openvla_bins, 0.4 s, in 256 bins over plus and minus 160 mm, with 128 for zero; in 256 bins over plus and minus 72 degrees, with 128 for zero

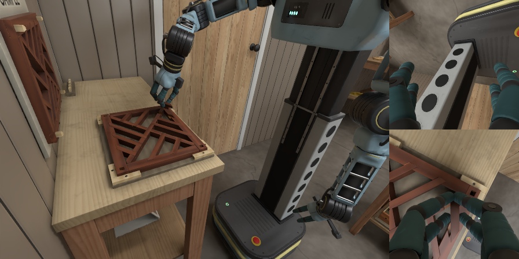R -118 -106 687, -35 64 69, 56 -44 70, 0, tips 19 -7 130, 19 6 130, -19 14 131, -19 -12 131. L 484 333 774, 24 42 87, -94 33 10, 112, tips 19 66 131, 19 -66 131, -19 -66 131, -19 66 131. Base. Camera 1220, 6 -85 -52

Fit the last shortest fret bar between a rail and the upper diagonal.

129 136 125 129 121 125 0 128 128 128 128 128 128 128 128 128 128 128 128 128 128 128 128 128 128 255 128 128 128 128 128 128 128 128 128 128 128 128 128 128 128
